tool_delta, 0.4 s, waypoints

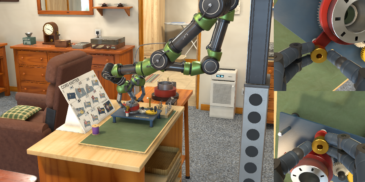R -15 675 2166, -12 99 0, 99 12 2, 18, tips 0 -19 145, 12 17 146, -12 17 146. L -66 675 2025, 12 99 4, 95 -12 29, 18, tips 0 20 145, 12 -16 146, -12 -16 147. Base. Camera 795, 0 28 96, 100 1 0

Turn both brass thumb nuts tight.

R500500495500490420504t500498500i500502500m500502500 L499501497500510420504t500502500i500498500m500498500 B500501500
